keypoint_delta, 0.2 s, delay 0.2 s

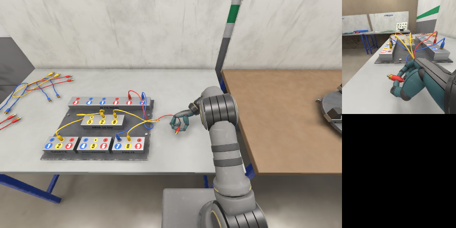R 29 607 406, -23 68 -70, -95 0 31, 4, tips 15 26 90, 15 47 92, 5 38 59. Base. Head 0 50. Camera 651, 0 77 64, 100 0 0

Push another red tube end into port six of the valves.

R500496500497499501505499498t501507498i501494497m500500498 B500500500
